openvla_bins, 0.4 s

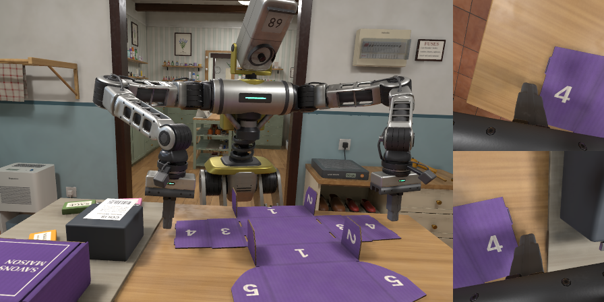R -141 172 720, -12 97 19, -98 -9 -16, 0. L 446 173 803, 5 97 22, -99 8 -12, 0. Base. Camera 355, 3 -98 -21

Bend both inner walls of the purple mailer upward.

131 139 133 128 128 128 0 123 139 132 128 128 128 1 128 128 128
